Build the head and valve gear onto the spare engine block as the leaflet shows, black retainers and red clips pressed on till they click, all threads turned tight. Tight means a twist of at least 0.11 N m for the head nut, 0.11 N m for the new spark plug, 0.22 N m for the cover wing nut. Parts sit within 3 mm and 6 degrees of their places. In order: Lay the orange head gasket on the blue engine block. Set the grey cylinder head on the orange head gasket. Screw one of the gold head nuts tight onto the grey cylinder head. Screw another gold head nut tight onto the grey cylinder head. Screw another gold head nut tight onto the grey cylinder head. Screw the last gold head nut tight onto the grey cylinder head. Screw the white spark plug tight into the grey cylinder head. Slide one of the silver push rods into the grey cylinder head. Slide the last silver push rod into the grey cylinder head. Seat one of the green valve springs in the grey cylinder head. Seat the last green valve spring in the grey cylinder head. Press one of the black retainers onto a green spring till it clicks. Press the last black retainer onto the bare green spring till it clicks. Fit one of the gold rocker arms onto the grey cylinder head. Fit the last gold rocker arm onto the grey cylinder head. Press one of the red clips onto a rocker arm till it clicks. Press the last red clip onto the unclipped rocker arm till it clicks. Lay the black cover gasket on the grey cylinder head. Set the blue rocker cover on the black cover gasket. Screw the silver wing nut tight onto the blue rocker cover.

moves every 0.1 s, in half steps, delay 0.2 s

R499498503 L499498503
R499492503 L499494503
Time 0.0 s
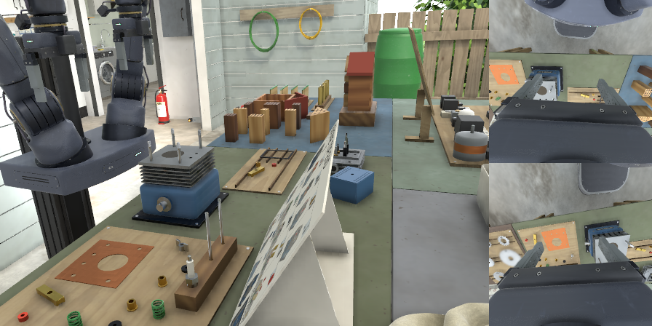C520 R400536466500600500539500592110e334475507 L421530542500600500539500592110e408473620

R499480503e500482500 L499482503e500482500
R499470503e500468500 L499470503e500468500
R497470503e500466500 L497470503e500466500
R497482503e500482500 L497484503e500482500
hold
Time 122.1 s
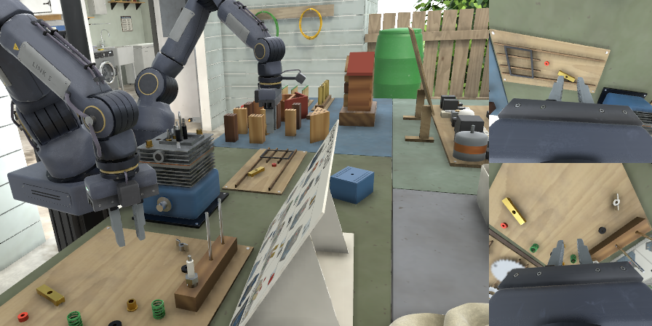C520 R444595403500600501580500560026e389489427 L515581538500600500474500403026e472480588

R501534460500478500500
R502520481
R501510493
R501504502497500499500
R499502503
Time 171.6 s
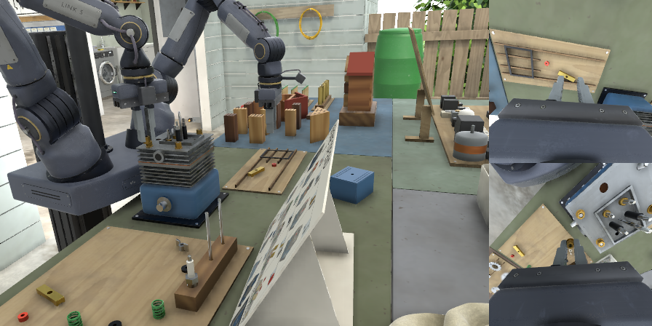C520 R441562475500600500576500566013e372470456 L515581538500600500474500403026e472480588

R515470608501466502500e562504487
R516472607501466502500e576506489
R522482604502466499500e587508497
R521496594502470499500e587510506
R513518562502480499500
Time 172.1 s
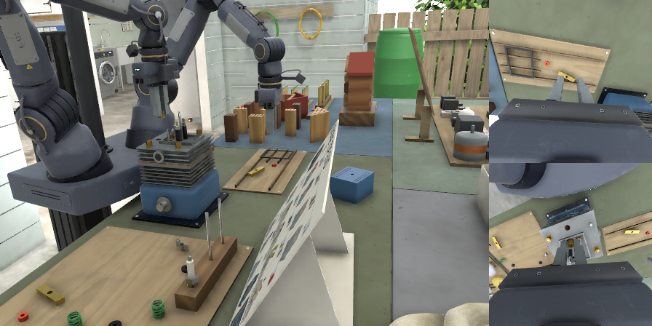C520 R445555502500600500552500586013e388471454 L516581538500600500474500403026e472480588

R505534526502490499500
R500528504
R497512499500498500500
hold
hold
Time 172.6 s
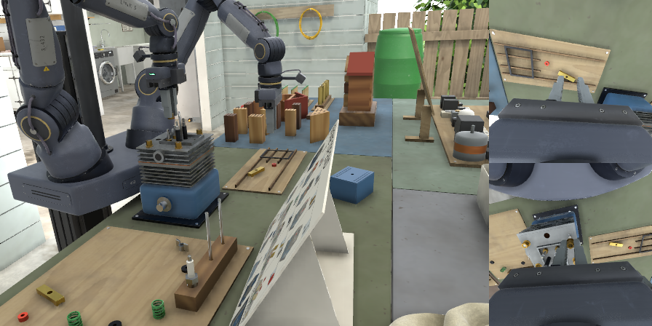C520 R447560510500600500543500590013e399473456 L515581538500600500474500403026e472480588

hold
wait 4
R497514499
R497530499
R497534499
R498528501
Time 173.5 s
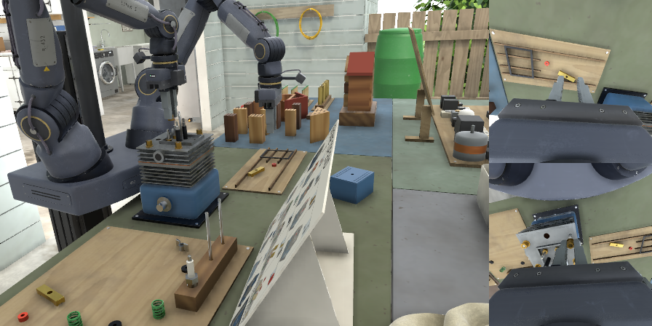C520 R447563510499600500543500590013e400473456 L515581538500600500474500403026e472480588

R496524502
R496520502
R497512499
hold
hold
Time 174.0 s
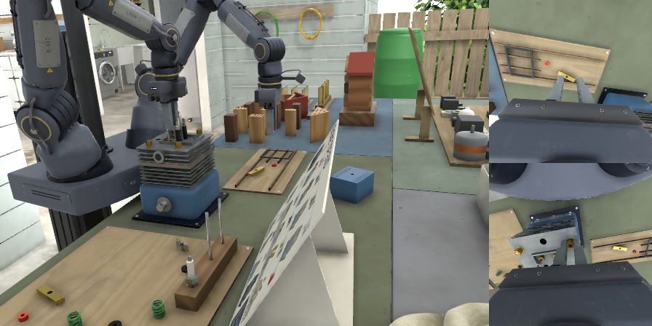C520 R447569510499600500543500590013e404474456 L515581538500600500474500403026e472480588

R498500501499538498500
R498500501499576498500
R498500501500594500500
R498500501502594499500
R498500501501594497500e491494513
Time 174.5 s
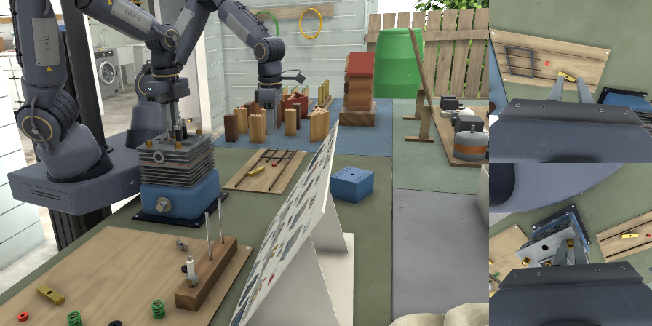C520 R447569510500600500577501564013e402473459 L515581538500600500474500403026e472480588

R498500501499594498500
R498500501500594500500
R498500501500594500500
R498500501500596500500
R498500501500586500510
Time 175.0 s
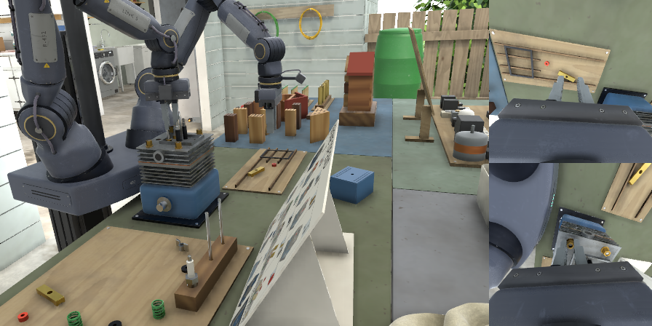C520 R447569510500600500599500485013e399471463 L515581538500600500474500403026e472480588

R498500501500556500507
R498500501499522498500
hold
R497500499500492500500
R497500499500456500500
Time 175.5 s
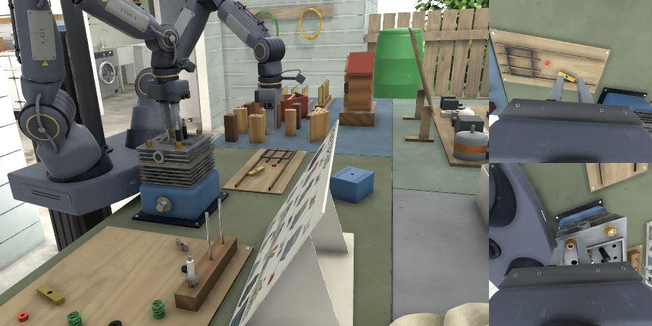C520 R447569510500600500584500446020e397470465 L516581538500600500474500403026e472480588

R497498499500416500500
R498498501500396500500e516510477
R498498501500392500500
R499500498500390500500
R497500499500392500500
